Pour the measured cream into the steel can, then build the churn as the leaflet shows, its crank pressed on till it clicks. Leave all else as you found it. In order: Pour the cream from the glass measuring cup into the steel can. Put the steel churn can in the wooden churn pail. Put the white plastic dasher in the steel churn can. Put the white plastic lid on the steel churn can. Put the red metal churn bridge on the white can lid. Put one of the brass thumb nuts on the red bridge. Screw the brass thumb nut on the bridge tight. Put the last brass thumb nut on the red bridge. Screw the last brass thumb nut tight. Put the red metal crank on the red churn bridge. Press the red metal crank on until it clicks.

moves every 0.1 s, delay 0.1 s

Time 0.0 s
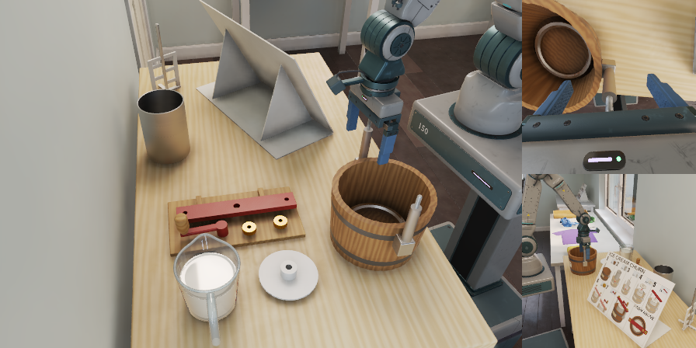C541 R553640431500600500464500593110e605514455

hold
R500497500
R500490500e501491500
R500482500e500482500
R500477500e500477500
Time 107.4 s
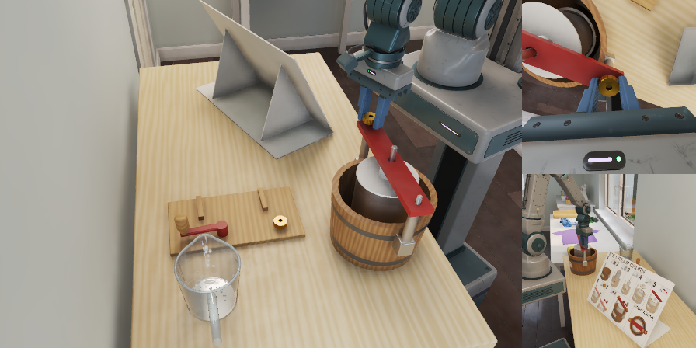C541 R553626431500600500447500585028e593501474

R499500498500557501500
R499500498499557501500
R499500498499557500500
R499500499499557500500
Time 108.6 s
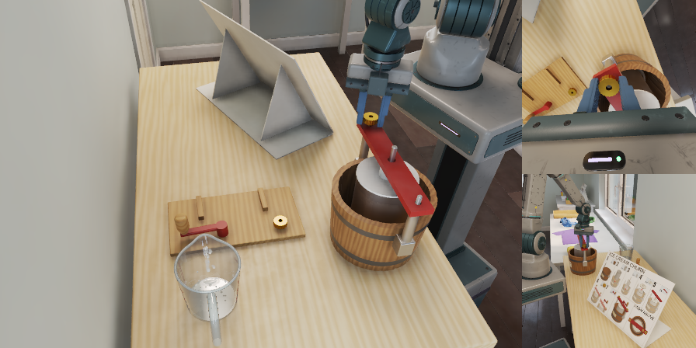C541 R552626431500600500593500463028e598502468

R500500499500538500500
R500500500500516500500
hold
R500500501500498500500
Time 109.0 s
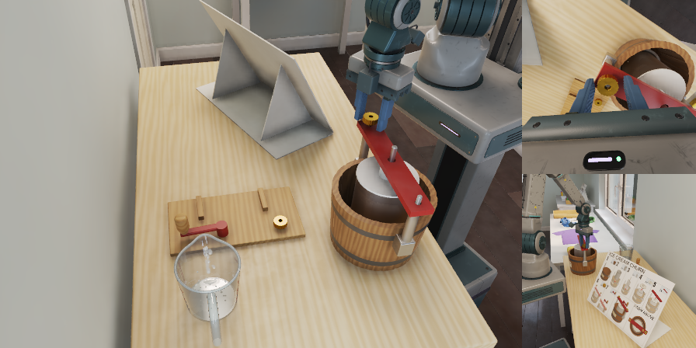C541 R552626431500600500568500427042e600502467

R500500500500481500500
R500500500500459500500
R500500500500447500500
R500500500500444500500
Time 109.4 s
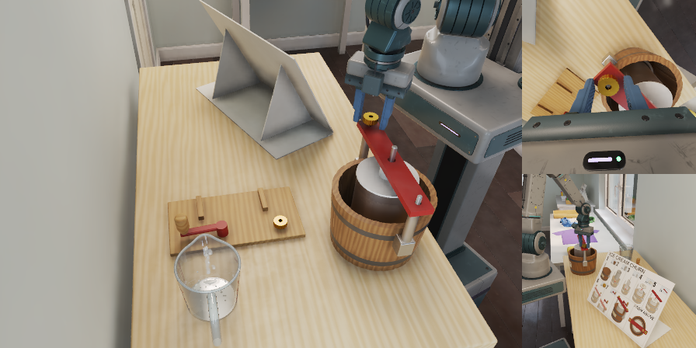C541 R552626431500600500595500468042e598502468

R500500500500443500500
R500500500500443500500
R500500500500443500500
R500500500500444500500
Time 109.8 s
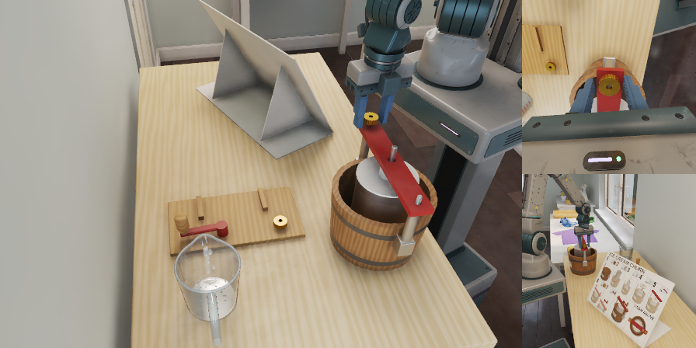C541 R552626431500600500592500540042e597501470

R500500501500444500500
R500500501500443500500
R500500500500443500500
R500500500501444500500
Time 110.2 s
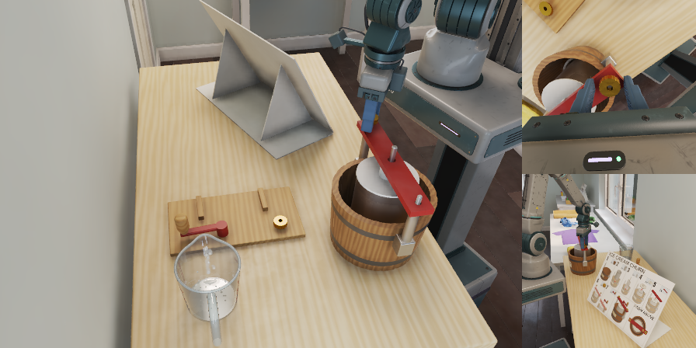C541 R552626431500600500522500598042e595501472

R500499500501444500500
R500499500500443500500
R500500500500443500500
R500500501501444500500
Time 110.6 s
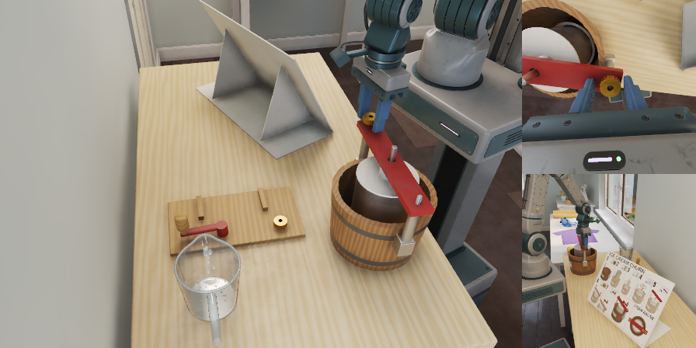C541 R552626431500600500443500582042e593501474

R500500500501444500500
R499500500500443500500
R499500500500443500500
R500500500500444500500
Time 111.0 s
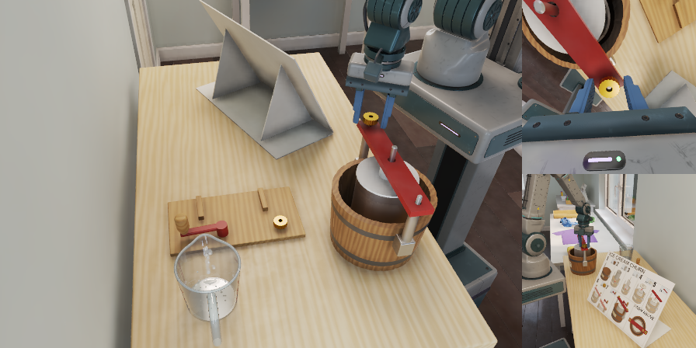C541 R552626431500600500403500523042e592501475

R500500500501444500500
R500500500501444500500
R500500500500443500500
R500500500500443500500
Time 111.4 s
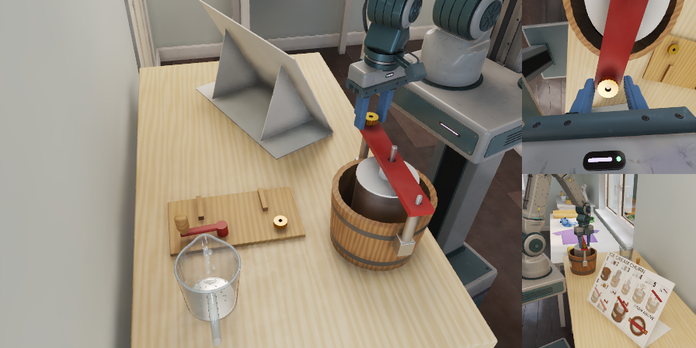C541 R552626431500600500424500435042e590501477

R500500501500444500500
R500500500500444500500
R500500500500443500500
R500500500500445500500
